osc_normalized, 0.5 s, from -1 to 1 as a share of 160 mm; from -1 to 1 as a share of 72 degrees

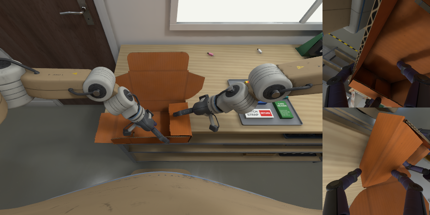R 371 -96 894, 27 50 -82, -40 83 38, 72, tips 0 -44 146, 0 44 147. L 300 2 857, -7 -51 -86, 81 47 -34, 93, tips 0 58 145, 0 -51 146. Base. Head 0 58. Camera 87 -1 1400, 52 0 -85, 0 -100 0

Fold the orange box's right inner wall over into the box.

[0.000, 0.000, 0.000, 0.001, 0.002, -0.003, 0.05, 0.000, 0.027, 0.000, 0.000, -0.029, 0.004, 0.000, 0.000, 0.000, 0.000, 0.000, 0.000, -0.23, 0.000, 0.000, 0.000, 0.000, 0.000, 0.000, 0.000, 0.000, 0.000, 0.000, 0.000]
